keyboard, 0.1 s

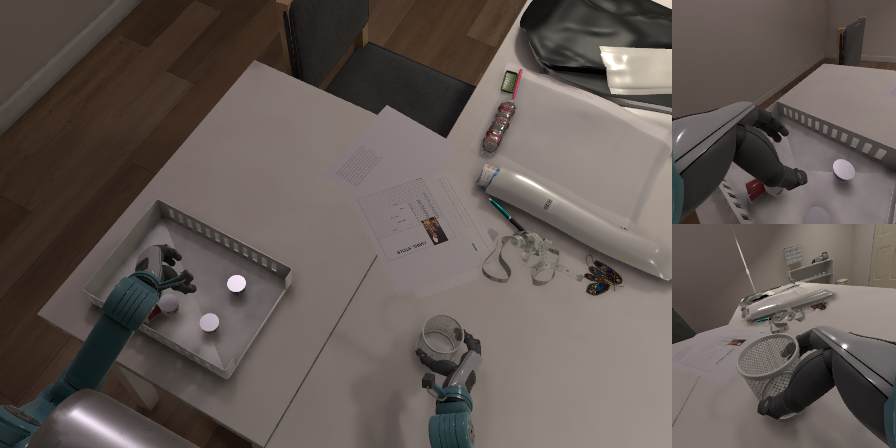R 270 1252 475, -38 57 73, 89 0 46, 74, tips 15 2 124, 21 90 125, 4 92 125. L -242 1169 580, 44 87 23, 53 -4 -85, 60, tips 15 -9 125, 21 -84 126, 4 -84 125. Camera 1303, 4 86 51, 100 -5 0

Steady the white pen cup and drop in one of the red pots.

R> x15 L> a17 f5 s6 k1 q2 j2 x1
